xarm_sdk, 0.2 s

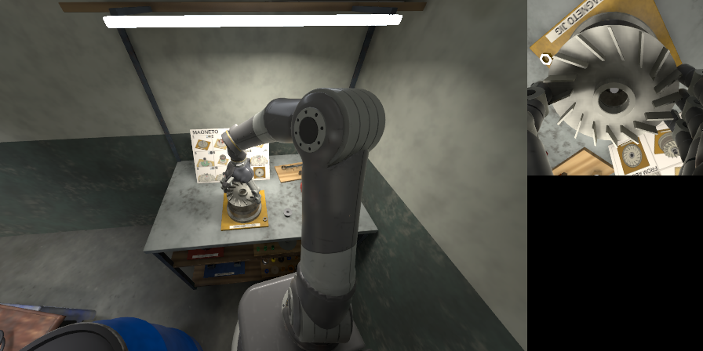R 539 101 139, 1 1 -100, 72 69 2, 140, tips 0 -84 177, 30 74 178, 0 79 179, -30 73 178. Camera 19 136 752, 69 -18 -70, -25 -97 0
arm.set_servo_cartesian([539.3, 101.1, 139.3, 179.1, 0.1, 134.0])
arm.set_gripper_position(783)
arm.move_thumb(0.0, -84.0, 176.5)
arm.move_index(30.3, 73.6, 178.3)
arm.move_middle(0.0, 79.5, 178.9)
arm.move_ring(-30.3, 73.3, 178.4)

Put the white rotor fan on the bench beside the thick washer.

arm.set_servo_cartesian([530.4, 81.4, 163.8, 179.1, 0.1, 132.1])
arm.set_gripper_position(700)
arm.move_thumb(0.0, -63.9, 180.6)
arm.move_index(30.3, 61.8, 180.2)
arm.move_middle(0.0, 71.1, 180.9)
arm.move_ring(-30.3, 61.4, 179.5)
